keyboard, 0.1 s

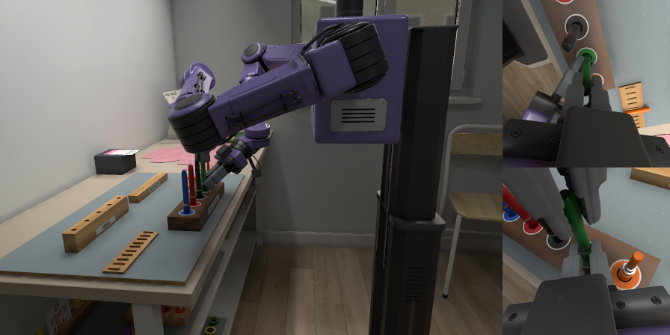R -134 316 995, -70 57 -42, -51 1 86, 14. L -142 240 991, 0 100 0, -81 0 59, 12. Base. Camera 1183, -1 26 96, 100 3 0

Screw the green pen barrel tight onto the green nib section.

R> x14 L> s1 z10
